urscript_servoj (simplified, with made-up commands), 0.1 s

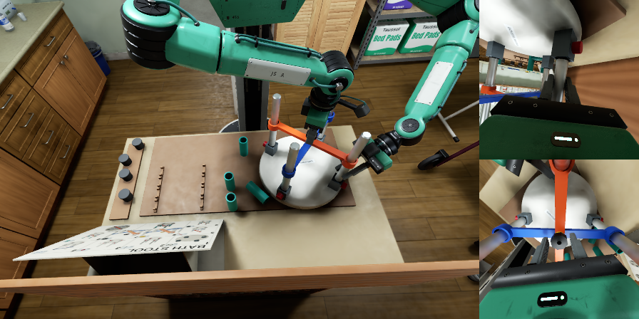R joints 89 2 -107 91 89 -74 -151, 501 112 225, 0 0 -100, 87 -49 0, 43. L joints 52 56 -85 91 142 -29 -91, 585 205 129, 26 -83 -50, 95 30 0, 23. Torso joints 772. Base. Camera 916 -107 766, -54 0 -84, 8 100 -5
right: servoj([1.5578, 0.0311, -1.8599, 1.5829, 1.5461, -1.2832, -2.6391])
right: rq_move(155)
left: servoj([0.9058, 0.9748, -1.4889, 1.5839, 2.4785, -0.5099, -1.5880])
left: rq_move(202)
set_torso([0.772])
set_base([0.000, 0.000, 0.0000])

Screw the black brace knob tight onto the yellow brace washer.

right: servoj([1.5576, 0.0309, -1.8595, 1.5817, 1.5471, -1.2839, -2.6413])
right: rq_move(158)
left: servoj([0.9065, 0.9747, -1.4898, 1.5837, 2.4778, -0.5099, -1.5869])
left: rq_move(208)
set_base([0.000, 0.000, 0.0002])
